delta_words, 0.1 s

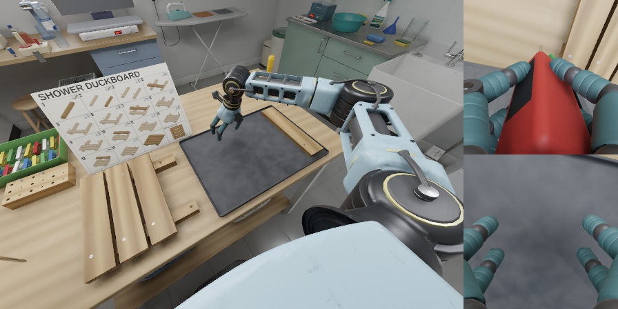R -24 464 495, -18 97 15, 72 2 70, 78, tips 19 -47 131, 19 47 131, -19 46 132, -19 -47 132. L -450 292 44, 0 100 0, 73 0 68, 15, tips 22 15 128, 19 -16 130, -19 -15 129, -19 18 131. Base. Head -32 52. Camera 554, 0 78 62, 100 0 0

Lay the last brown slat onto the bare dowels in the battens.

R right 72 down 1 away 20 tipnear 3 cw 3 tipright 3 open 1t500500500i500500500m500500500r500500500 L up 1 close 14t497470482i497543469m498543462r497454466 B500500500
